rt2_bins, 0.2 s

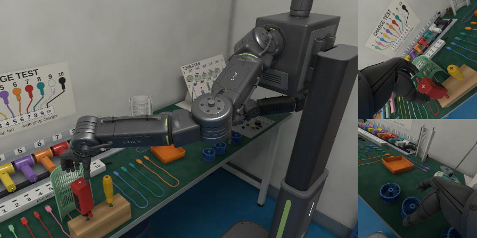R 291 16 869, -9 40 -91, 98 22 0, 76, tips 12 -5 104, 20 83 105, 5 84 106, -8 34 56, -18 33 50. L 280 707 1053, -1 9 -100, -100 4 1, 61, tips 13 -3 104, 18 -76 105, 4 -76 106, -10 -76 102, -23 -75 92. Base. Camera -360 953 1582, 62 -62 -48, -70 -72 2

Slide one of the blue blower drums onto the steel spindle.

0 128 128 114 128 128 128 14 128 128 128 128 128 128 128 128 128 128 128 128 128 128 128 128 128 128 128 128 128 63 128 128 128 128 128 128 128 128 128 128 128 128 128 128 128 128 128 128
